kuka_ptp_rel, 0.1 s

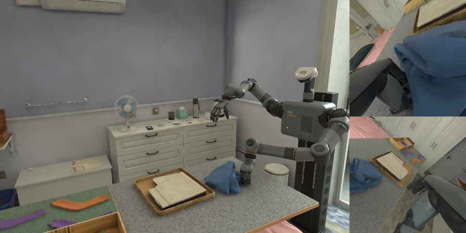R joints 31 124 -17 129 102 -53 41, 504 -337 1152, 0 0 -100, 100 0 0, 96, tips 17 -13 122, 29 106 124, 6 107 125, -18 107 121. L joints 56 18 -68 83 23 -94 100, 614 -21 850, -1 -1 -100, -87 -49 1, 17, tips 16 -16 124, 24 -52 125, 6 -49 125, -13 -48 121. Torso joints 640. Base. Camera 1615 845 1541, -51 -83 -22, -85 53 -3

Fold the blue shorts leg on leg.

L: GRIP(1.9)
L: SET_thumb({thumb_x 0.7, thumb_y -11.4, thumb_z -2.0})
L: SET_index({index_x 0.2, index_y 3.0, index_z -1.8})
L: SET_middle({middle_x 0.0, middle_y 2.8, middle_z -1.6})
